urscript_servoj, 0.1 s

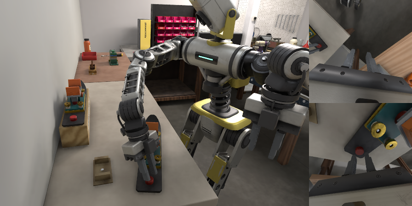R joints 87 -14 -110 41 122 -63 121, 493 159 44, -10 36 -93, -96 -28 -1, 25. L joints 47 80 -23 116 95 -115 -135, 334 388 216, -1 0 -100, -21 98 0, 34. Torso joints 425. Base. Camera 786 555 514, -55 -72 -42, -81 59 3
servoj([1.5166, -0.2515, -1.9152, 0.7108, 2.1215, -1.0950, 2.1088]) # right
rq_move(198) # right
servoj([0.8241, 1.3918, -0.4008, 2.0245, 1.6583, -2.0157, -2.3492]) # left
rq_move(176) # left
set_torso([0.425])
set_base([0.000, 0.000, 0.0000])

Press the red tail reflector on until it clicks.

servoj([1.5161, -0.2513, -1.9156, 0.7106, 2.1209, -1.0938, 2.1081]) # right
rq_move(167) # right
servoj([0.8219, 1.3926, -0.4014, 2.0251, 1.6575, -2.0136, -2.3498]) # left
set_base([0.000, 0.000, -0.0004])
